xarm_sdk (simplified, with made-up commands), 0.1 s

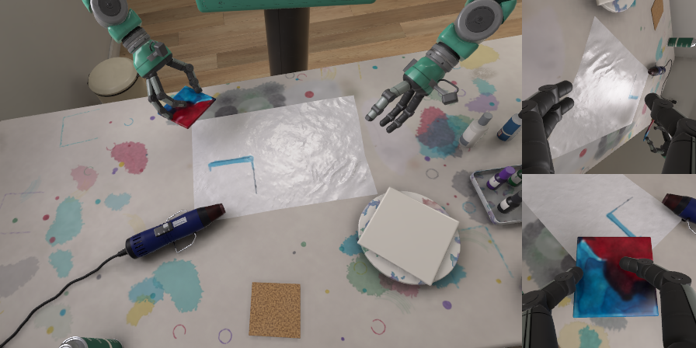R 569 -231 853, 38 53 -76, 86 -50 8, 64, tips 0 -41 145, 12 21 144, -12 59 146. L 637 229 846, 43 -63 -65, 36 -53 76, 89, tips 0 54 145, 12 -52 147, -12 -53 147. Camera 1101 48 1439, -48 -12 -87, -6 99 -10
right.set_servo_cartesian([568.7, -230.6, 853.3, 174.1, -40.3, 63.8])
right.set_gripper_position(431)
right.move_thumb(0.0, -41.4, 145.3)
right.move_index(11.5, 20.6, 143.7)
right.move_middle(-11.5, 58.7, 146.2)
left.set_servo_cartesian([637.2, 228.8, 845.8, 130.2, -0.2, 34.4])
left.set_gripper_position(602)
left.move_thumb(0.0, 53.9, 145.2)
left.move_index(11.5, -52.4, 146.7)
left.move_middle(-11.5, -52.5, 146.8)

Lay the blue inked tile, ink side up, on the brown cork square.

right.set_servo_cartesian([617.4, -205.6, 859.5, 173.4, -40.6, 58.3])
right.set_gripper_position(332)
right.move_thumb(0.0, -15.2, 139.3)
right.move_index(11.5, 20.3, 143.8)
right.move_middle(-11.5, 21.9, 143.3)
left.set_servo_cartesian([637.2, 228.8, 845.8, 130.1, -0.2, 34.4])
left.move_thumb(0.0, 54.8, 145.2)
left.move_index(11.5, -52.8, 146.7)
left.move_middle(-11.5, -52.7, 146.4)
